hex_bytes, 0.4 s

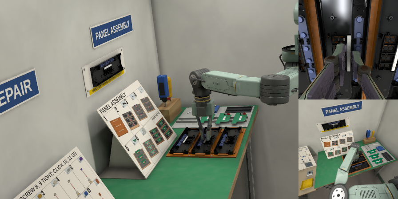R 148 666 1760, -1 100 1, -95 -2 32, 11. Base. Camera 694, -3 27 96, 99 13 0

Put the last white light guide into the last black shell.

6FC86F6D38017FE83BE88800800800
